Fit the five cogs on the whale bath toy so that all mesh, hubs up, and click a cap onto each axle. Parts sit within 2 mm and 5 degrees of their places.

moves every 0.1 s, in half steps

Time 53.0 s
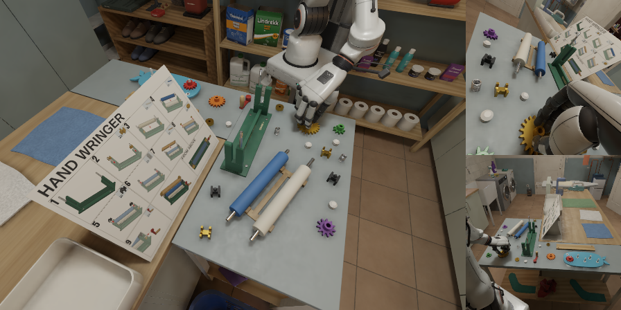C554 R573641391501600500415500448015t521548677i534584679m509583679r486557594l470555585e584509491

Rt500504499i500496499m500498499
Rt501510496i499492497m500496497r500501497l501501498
Rt502517494i498489497m500493496r500500496l501501496
Rt502519494i498489497m500492496r500500496
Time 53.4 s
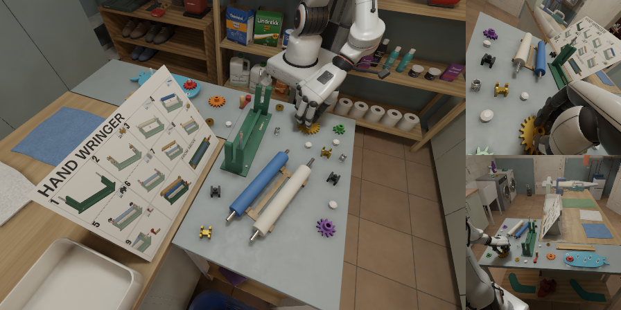C554 R573641391501600500415500448011t521549677i534582678m509582678r486557591l470556582e584510491

R499498501i498490497r500500496l501501496
R496484504r500500496l501501496
R492464509r500500496
R483442514500496500500r500501496l500501497
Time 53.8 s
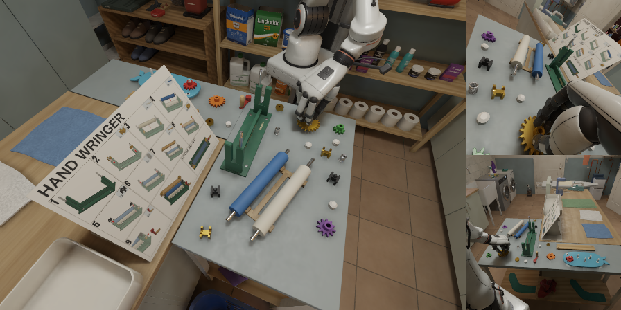C554 R572636392500600500415500448011t521550677i534582679m509582678r486557586l470557578e584509494

R475428517r499501496l500501497
R465414524500494500500
R458404529501492501500r499501496l500501497
R452400531501492501500
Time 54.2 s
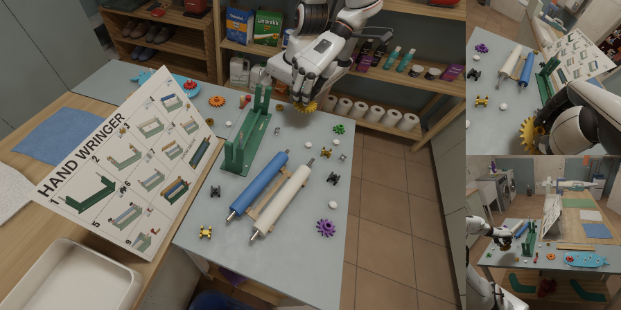C554 R564617397500600499418500443011t521550677i534582679m509582678r486558581l469559574e582510513

R449404531501492499500
R445406533501492499500r500502499l500501499
R441410534501492501500
R434414536500492503500
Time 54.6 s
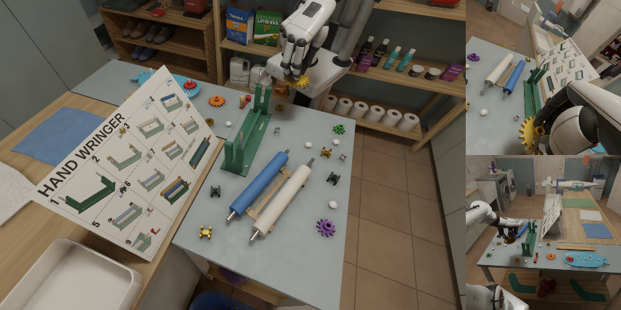C554 R552597404501600500422500438011t521550677i534582679m509582678r486560580l469560573e586514529

R427420537501492501500
R418434537501492501500
R408446536501492501500
R400466536501494501500
